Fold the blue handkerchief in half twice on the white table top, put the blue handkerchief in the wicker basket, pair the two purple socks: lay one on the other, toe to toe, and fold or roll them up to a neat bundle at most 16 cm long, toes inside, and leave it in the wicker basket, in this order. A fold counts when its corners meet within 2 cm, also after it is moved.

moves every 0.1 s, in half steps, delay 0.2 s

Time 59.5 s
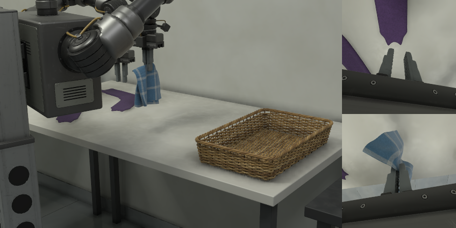C517 R479591691500600501580500440004e507506636 L448620761500600500586500449023e395529784

R500500500
hold
R500500500
hold
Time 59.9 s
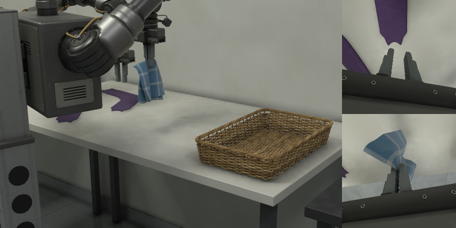C517 R479589690500600500580500440004e506506635 L447620761500600500586500449023e395529784

hold
hold
hold
hold
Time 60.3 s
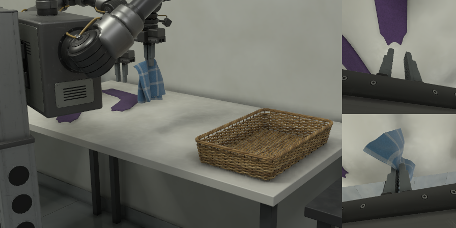C517 R479589690500600500580500440004e506506635 L447620761500600500586500449023e395529784

hold
hold
hold
R508500492500504500500
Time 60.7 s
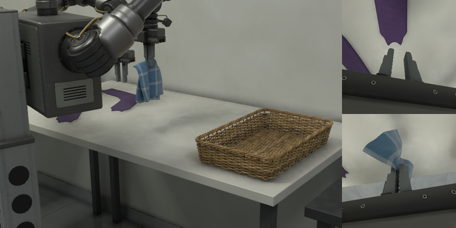C517 R479589690500600500580500440004e506506635 L448620761500600500586500449023e395529784

R516500482500510500500
R536500462500522500500e518488457
R556500445500532500500e526480434
R573498426500542500500e537488416
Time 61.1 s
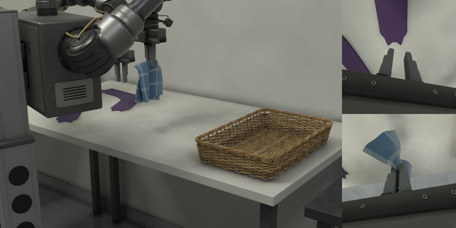C517 R481589688500600500577500436004e509505631 L447620761500600500586500449023e395529784

R581498416500548500500e548502407
R586500412500550500500e548510400
R586500412500550500500e539508400
R584500413498550501500e520496402
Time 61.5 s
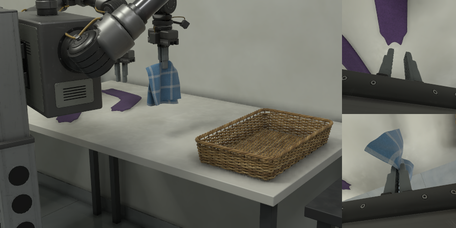C517 R494589675500600500558500419004e515504618 L447620761500600500586500449023e395529784

R582498414498550501500e514496402
R583500415500550500500e513506407
R585500415499550498500e514512408
R587500414499550498500e500502417
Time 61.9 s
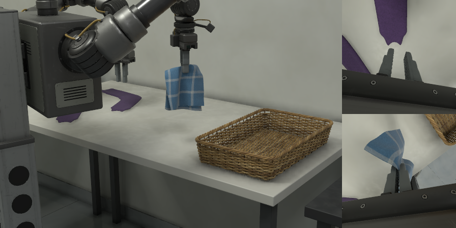C517 R511589658499600500527500404004e521504597 L448620761500600500586500449023e395529784

R586498412499550498500e495502419
R582498414500550500500e497512425
R582500414500550500500e502520431
R585500415500550500500e501522438
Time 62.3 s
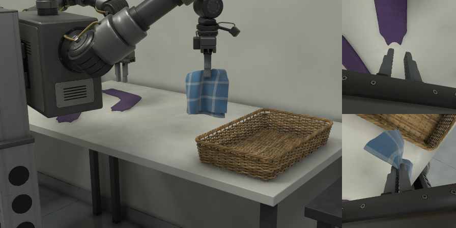C517 R528589640500600501492501400004e522506579 L448620761500600500586500449023e395529784

R587502414497550499500e501522447
R585504415497550499500e502524455
R578512420499546498500e503524462
R556542443499532498500
